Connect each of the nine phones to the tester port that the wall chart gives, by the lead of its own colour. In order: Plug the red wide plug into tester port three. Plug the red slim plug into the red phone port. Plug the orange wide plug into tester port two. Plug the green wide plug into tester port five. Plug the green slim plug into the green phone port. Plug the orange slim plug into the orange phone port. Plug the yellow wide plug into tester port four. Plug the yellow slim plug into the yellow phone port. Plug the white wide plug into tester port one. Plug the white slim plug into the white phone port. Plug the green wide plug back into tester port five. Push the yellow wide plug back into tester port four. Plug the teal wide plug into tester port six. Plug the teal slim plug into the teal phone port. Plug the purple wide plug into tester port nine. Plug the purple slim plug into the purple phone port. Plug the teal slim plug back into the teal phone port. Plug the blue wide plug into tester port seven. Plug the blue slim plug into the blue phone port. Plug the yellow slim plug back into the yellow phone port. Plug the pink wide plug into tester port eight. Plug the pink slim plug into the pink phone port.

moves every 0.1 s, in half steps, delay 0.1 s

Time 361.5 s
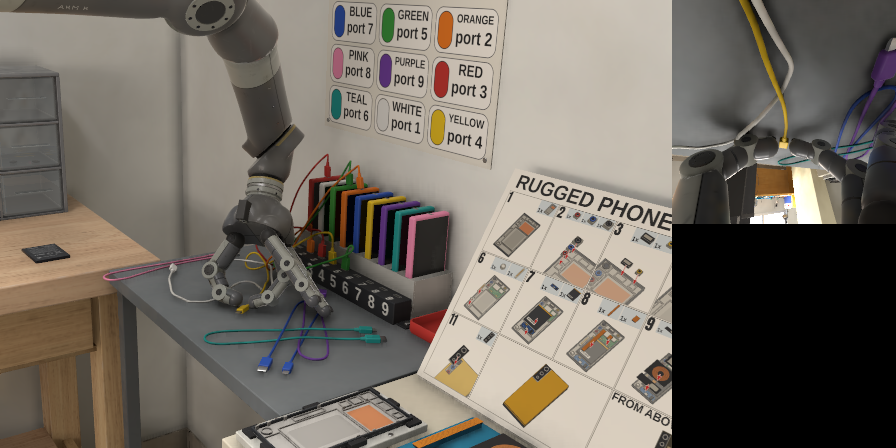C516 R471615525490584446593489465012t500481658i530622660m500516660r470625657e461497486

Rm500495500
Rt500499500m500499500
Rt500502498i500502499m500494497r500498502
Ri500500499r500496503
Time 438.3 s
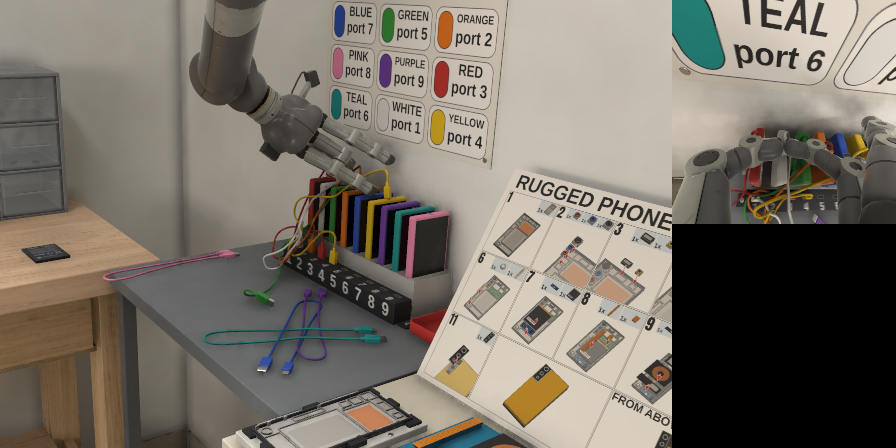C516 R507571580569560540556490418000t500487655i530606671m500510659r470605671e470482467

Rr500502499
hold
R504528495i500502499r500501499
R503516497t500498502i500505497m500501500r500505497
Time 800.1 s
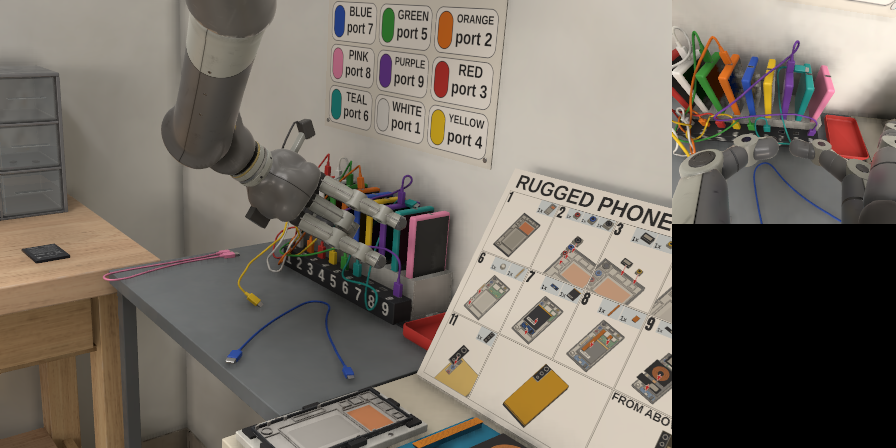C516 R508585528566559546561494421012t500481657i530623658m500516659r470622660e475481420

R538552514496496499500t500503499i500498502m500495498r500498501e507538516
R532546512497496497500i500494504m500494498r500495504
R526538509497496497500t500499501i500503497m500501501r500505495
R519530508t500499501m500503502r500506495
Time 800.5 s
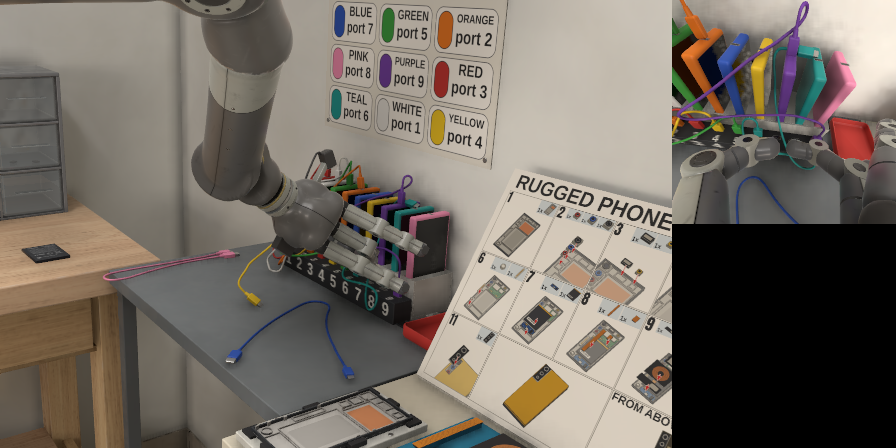C516 R515596531565560546563490423006t500483656i530617663m500512658r470615665e477490424

R513524509i500507494r500506495
R512520508
R512520508r500505496
R509522508
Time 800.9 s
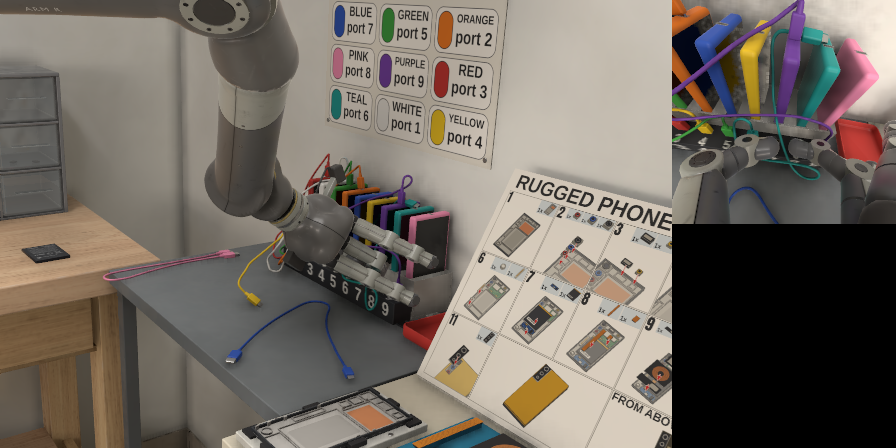C516 R519601533565560546564490424010t500482657i530624657m500515660r470618663e477494427

R508520507
R506510502r500505496
hold
hold
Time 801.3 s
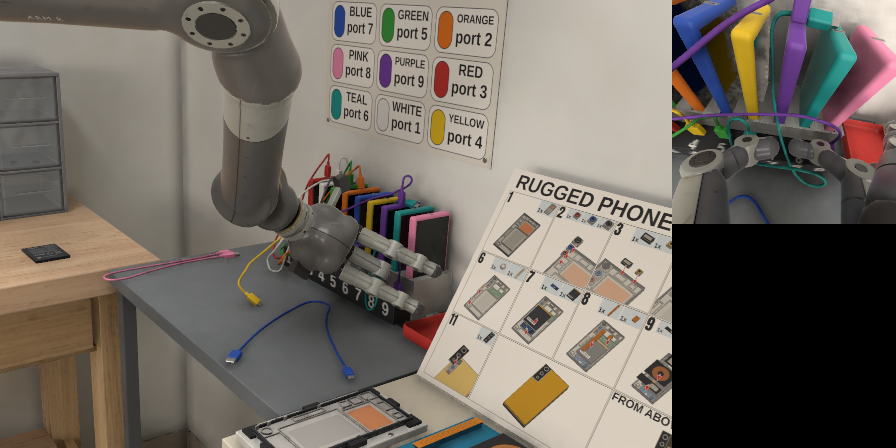C516 R520605534565560546564490424010t500482657i530624657m500516660r470623659e477497429

Rr500501499
Rt500505501m500496501
hold
Rm500495500
Rt500504500m500494500
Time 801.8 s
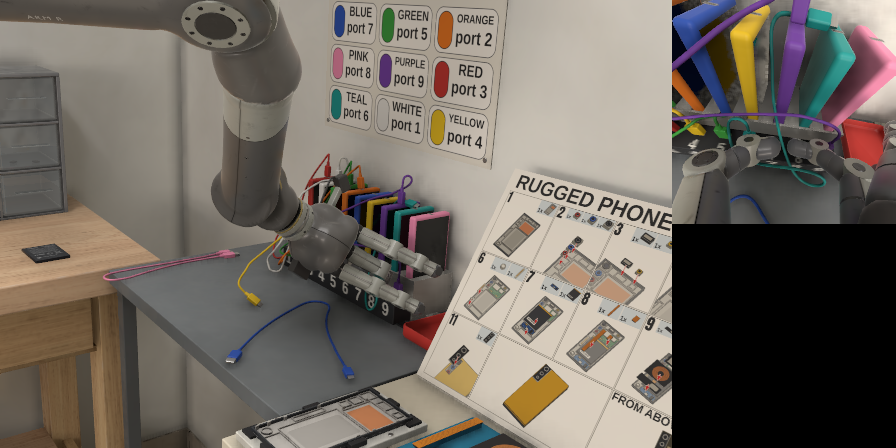C516 R520604534565560546564490424005t500485658i530624657m500513660r470625657e477497429

Rt500504500m500494500
Rt500504499m500494499
Rt500502499m500497499
Rt500503498i500499501m500495497r500499501
Rt500504497i500493506m500492496r500495505
Rt500505496m500491494r500493506
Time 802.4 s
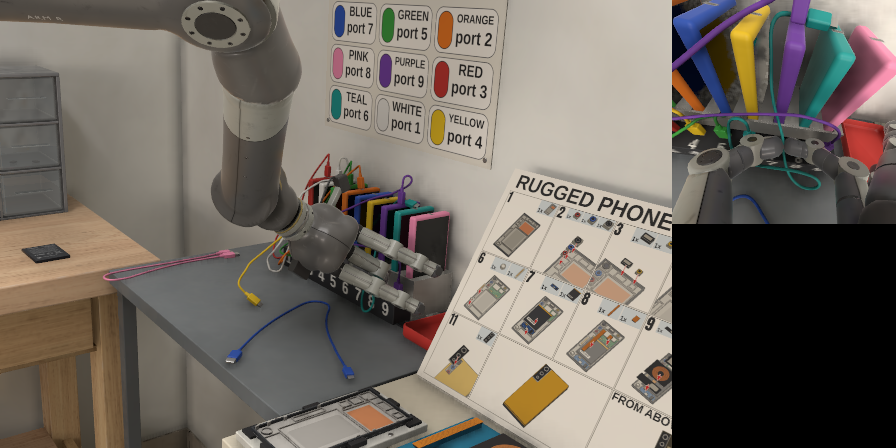C516 R520604534565560546564490424000t500487659i530624657m500509661r470625657e477497429

Ri500492506m500491495r500492507
R494494498i500492506r500491507
R488488492i500492506r500493505
R488486490i500492505r500494504
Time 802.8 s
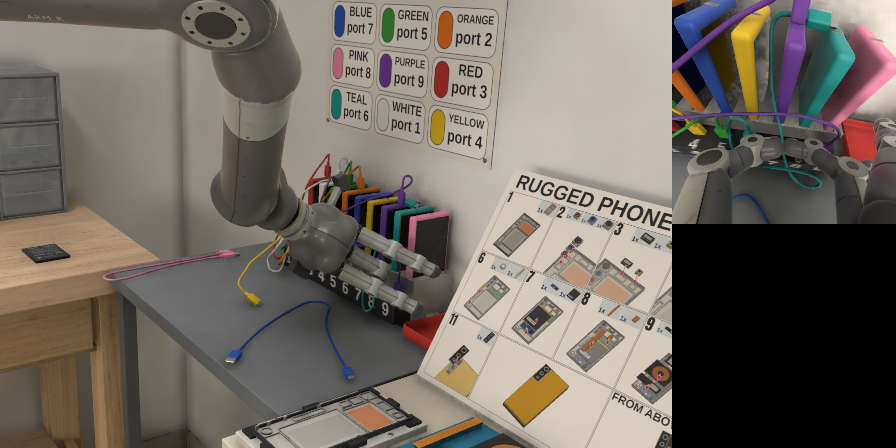C516 R520604534565560546564490424000t500488658i530615664m500508660r470615665e477497429

R488490490i500492505r500496503
R485494490i500492505r500495503
R484494488i500492505m500493496
R484496488i500492504r500498501
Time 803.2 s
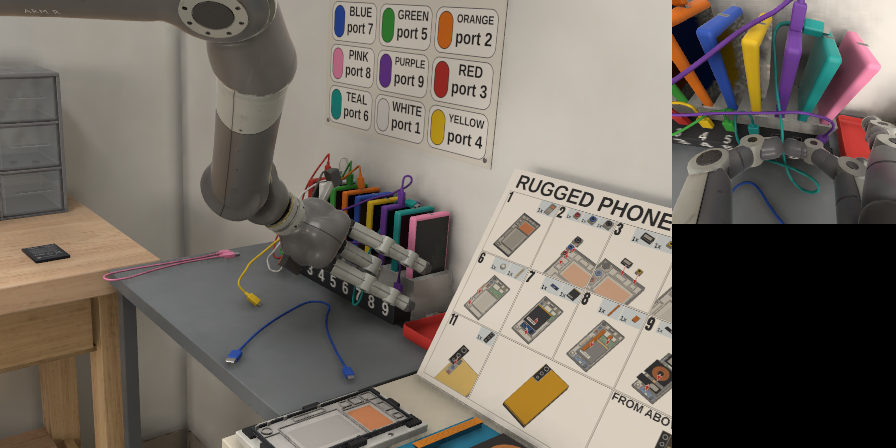C516 R517602532565560546564490424000t500488658i530605671m500508660r470608670e477495426

R487498491r500497501
R491498495i500496502r500497502
Ri500496501r500496502
Ri500497501r500496502
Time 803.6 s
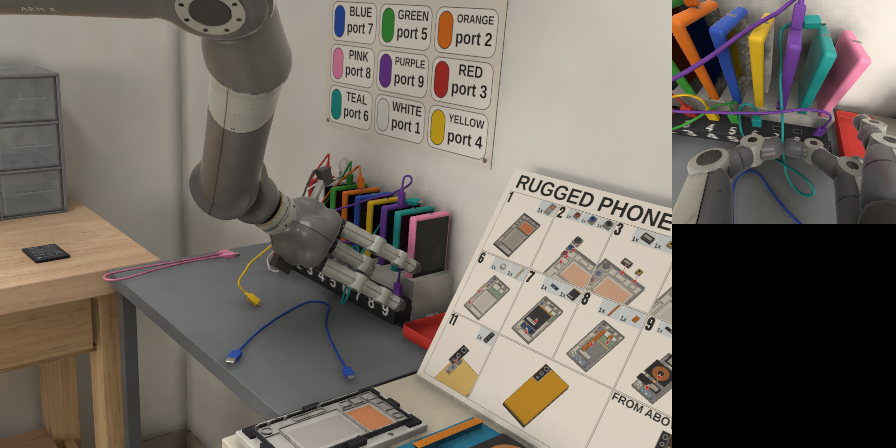C516 R514601530565560546564490424000t500488658i530598675m500508660r470603673e477494424

Rr500498501
Rr500498501
Rr500498501
hold
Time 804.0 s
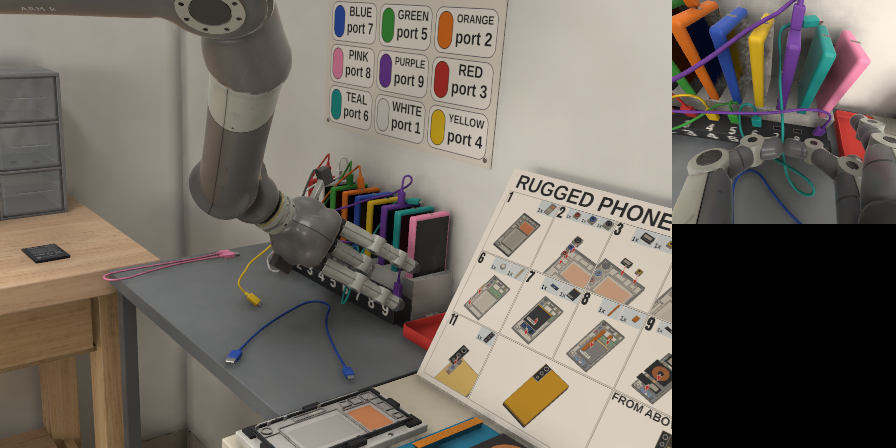C516 R514601530565560546564490424000t500488658i530595676m500508660r470600674e477494424

hold
Rr500498500
R497500500
R493502499r500498501
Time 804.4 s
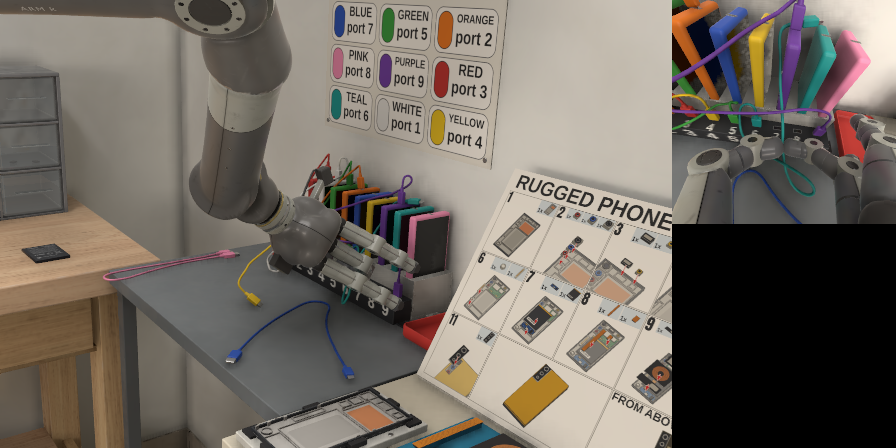C516 R514601530565560546564490424000t500488658i530595676m500508660r470597675e477494424

R490502499r500498501
R489502498
R489500498
R491500498
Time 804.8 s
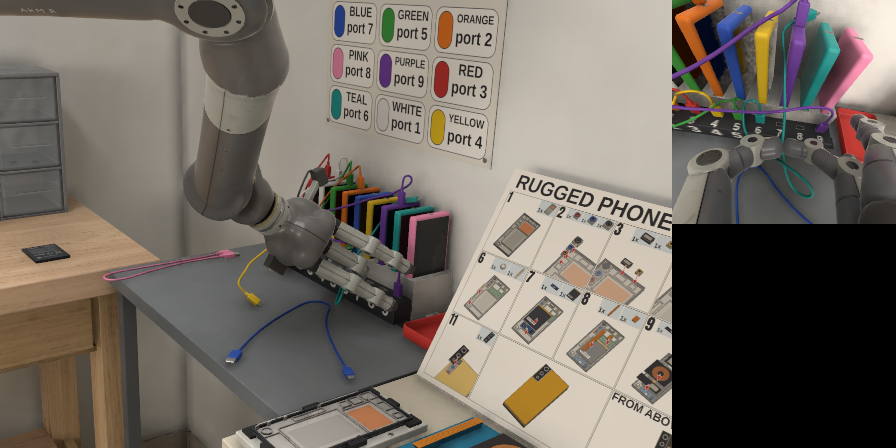C516 R512601530565560546564490424000t500488658i530595676m500508660r470595676e477494424

R493500499
R490502499
R490502499
R490500499e500510494
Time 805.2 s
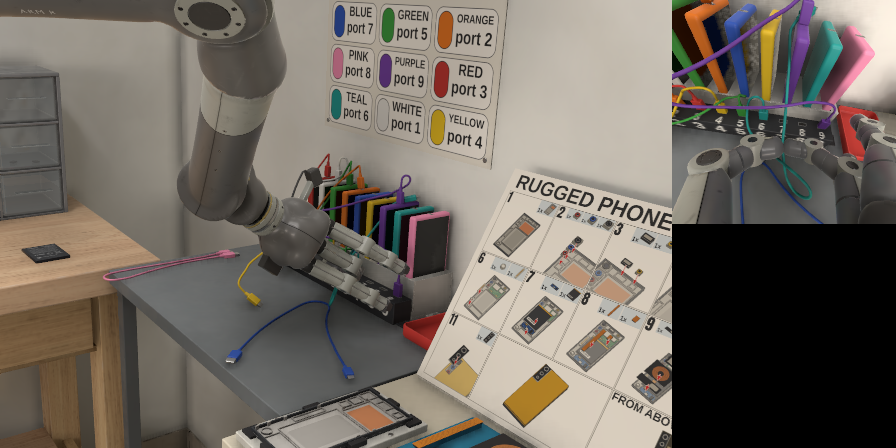C516 R510601529565560546564490424000t500488658i530595676m500508660r470595676e477495424

R489500498
R489502498
R490500499
R490500499
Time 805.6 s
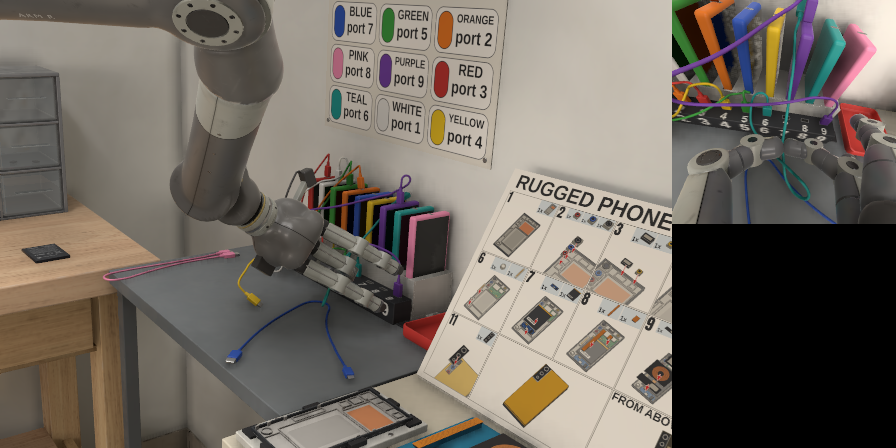C516 R508602529565560546564490424000t500488658i530595676m500508660r470595676e477496423

R491500498
R491502498
R491502498
R493502499
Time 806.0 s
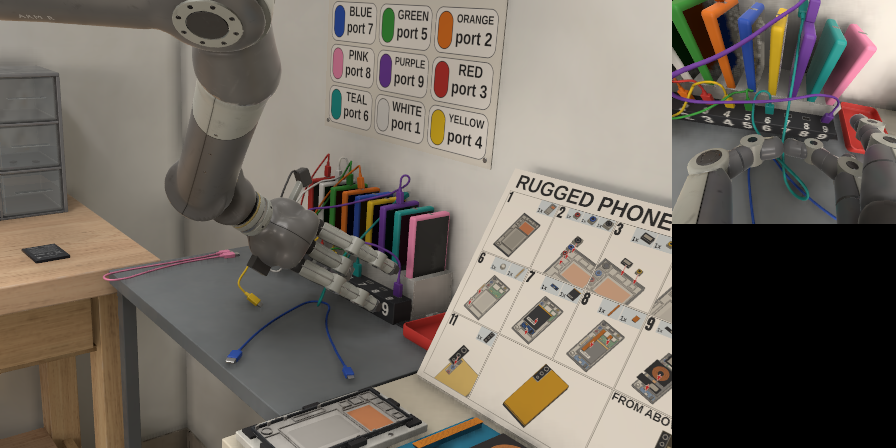C516 R506601529565560546564489424000t500488658i530595676m500508660r470595676e477497423

hold
hold
hold
hold
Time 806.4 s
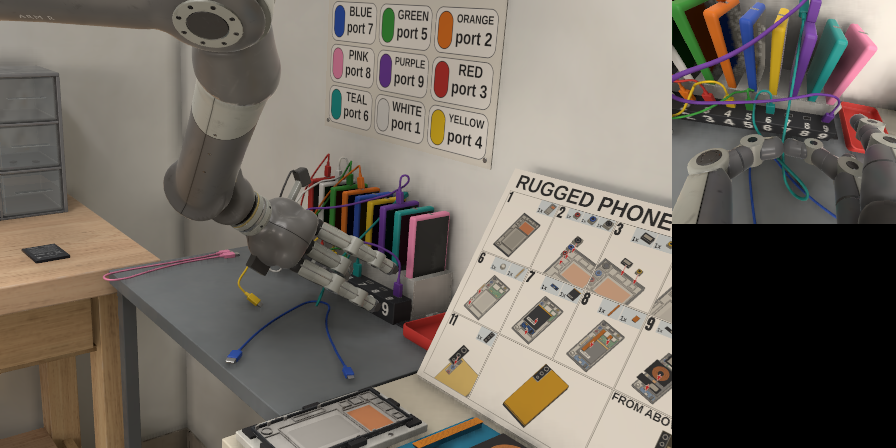C516 R506601529565560546564490424000t500488658i530595676m500508660r470595676e477497423

hold
hold
hold
hold
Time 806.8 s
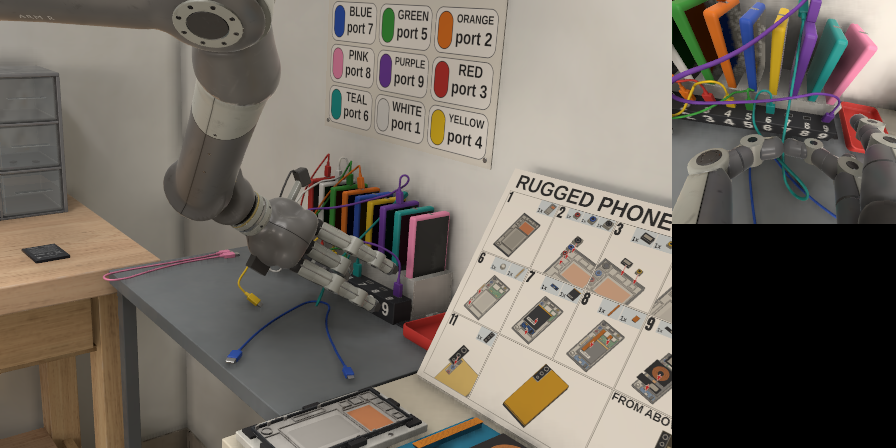C516 R506601529565560546564490424000t500488658i530595676m500508660r470595676e477497423

R495500506
R493496515
R490494521
R490494521
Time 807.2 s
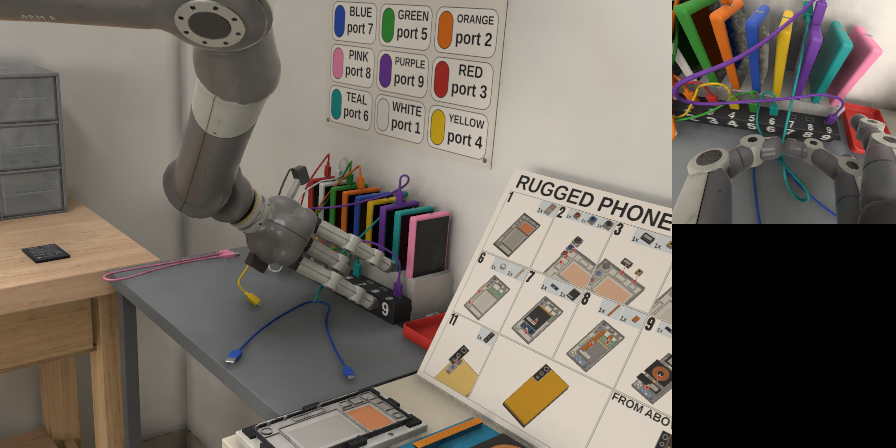C516 R505601531565560546564490424000t500488658i530595676m500508660r470595676e477497424

R489496519
R490498518
R487498518
R487498518
